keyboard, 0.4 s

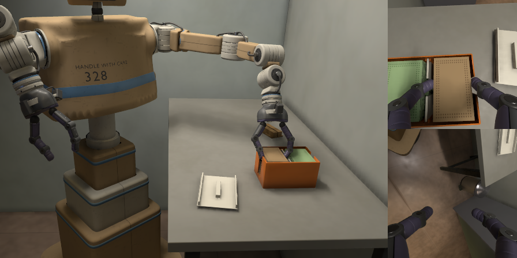R -297 357 708, 41 89 -18, 86 -45 -25, 62, tips 0 -40 146, 0 39 147. L 253 445 900, 3 86 -51, -100 0 -7, 56, tips 0 37 146, 0 -36 147. Base. Camera 533, 1 38 92, 100 -3 0

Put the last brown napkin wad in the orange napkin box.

R> d3 f6 s4 k9 q17 j9 x35 thumb 0 10 0 index 0 -10 0 L> d1 f2 z2 thumb 0 7 0 index 0 -10 1
